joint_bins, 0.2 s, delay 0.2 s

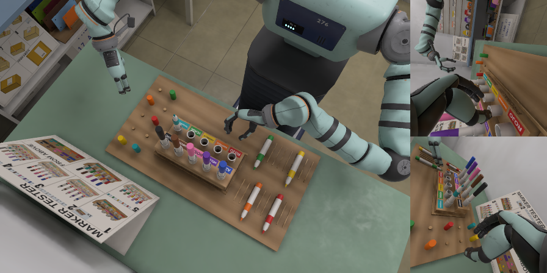R joints 45 89 -22 99 129 -77 -3, 514 -364 180, 0 0 -100, 69 72 0, 30, tips 13 18 105, 18 61 106, 4 61 105. L joints 63 42 -54 128 59 -70 13, 451 -22 109, 57 -11 -81, 1 99 -13, 26, tips 13 -20 104, 18 -59 105, 4 -59 106. Torso joints 187. Base. Camera 747 77 922, -28 -20 -94, -54 84 -2

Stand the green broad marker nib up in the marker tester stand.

128 128 128 128 128 128 128 96 128 128 128 128 128 128 128 128 128 126 146 129 117 174 143 102 84 128 128 128 128 128 128 128 128 128 128 128 128 128
